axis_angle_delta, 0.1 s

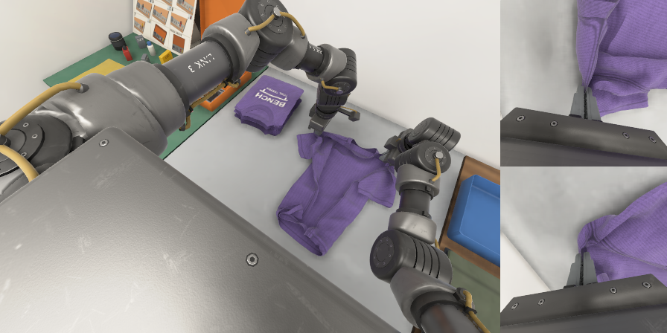R 698 -80 38, 31 17 -94, -95 1 -31, 2. L 671 149 36, 21 1 -98, -98 1 -21, 2. Base. Camera 105 40 649, 42 31 -86, 59 -81 0

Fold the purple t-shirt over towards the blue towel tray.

right position: 0.5 0.0 -0.4; rotation: 0.15 0.99 0.00 1.4; gripper: 0.0
left position: 0.5 0.0 -0.4; rotation: 0.15 0.99 0.00 1.4; gripper: 0.0
base: 0.0 0.0 0.0
